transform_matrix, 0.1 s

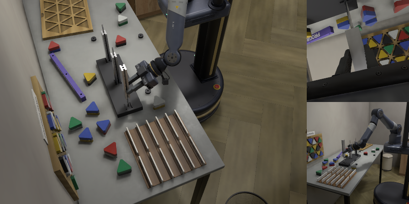R 516 450 158, 88 -1 -48, 1 100 -1, 30. Base. Camera 708 1216 1167, -21 -53 -82, -92 38 -1
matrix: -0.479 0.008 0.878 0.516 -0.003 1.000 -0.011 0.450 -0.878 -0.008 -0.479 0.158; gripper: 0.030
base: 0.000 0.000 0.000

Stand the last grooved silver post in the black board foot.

matrix: -0.479 0.007 0.878 0.516 -0.003 1.000 -0.009 0.450 -0.878 -0.007 -0.479 0.117; gripper: 0.000
